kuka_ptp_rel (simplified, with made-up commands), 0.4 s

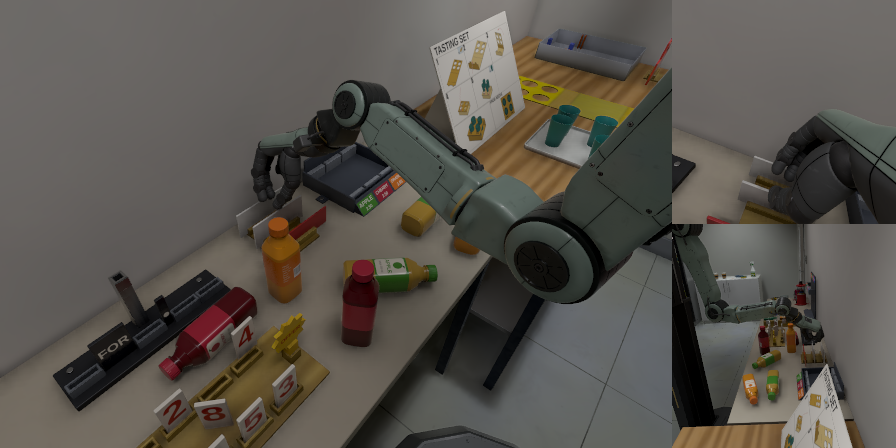R joints 2 6 94 21 -62 -5, 629 84 111, 3 30 -95, 99 9 6, 15, tips 20 38 147, 30 71 149, 8 73 149, -13 49 79. Torso joints 780. Base. Camera 86 388 606, 56 -48 -68, -64 -77 2

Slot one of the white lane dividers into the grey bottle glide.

PTP_REL {A1 0.84, A2 0.84, A3 -3.12, A4 0.28, A5 1.57, A6 -4.51}
GRIP(8.2)
SET_thumb({thumb_x -0.6, thumb_y 1.3, thumb_z 0.9})
SET_index({index_x 0.3, index_y 0.6, index_z 0.1})
SET_middle({middle_x 0.0, middle_y -0.5, middle_z 0.3})
